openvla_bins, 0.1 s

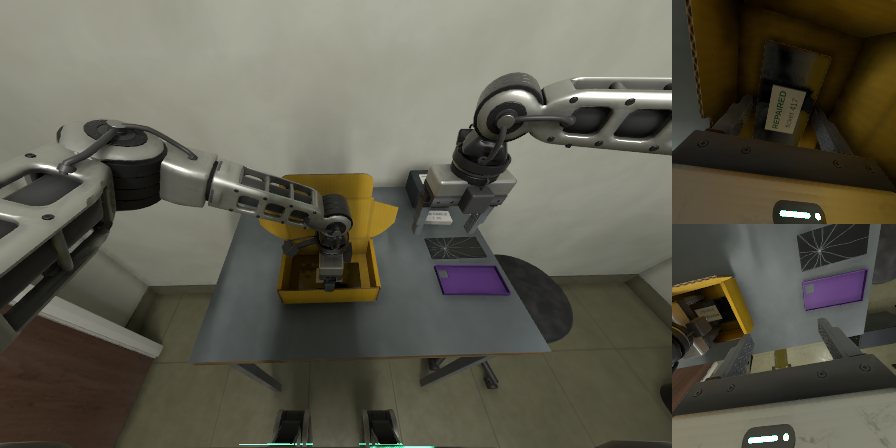R 200 5 416, 0 67 74, 100 -3 2, 90. L -18 124 555, -7 67 74, -3 -74 67, 83. Base. Head 0 48. Camera 1311, 0 -67 -74

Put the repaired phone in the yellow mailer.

131 130 130 128 135 135 209 128 123 123 128 128 128 192 128 128 128 128 128
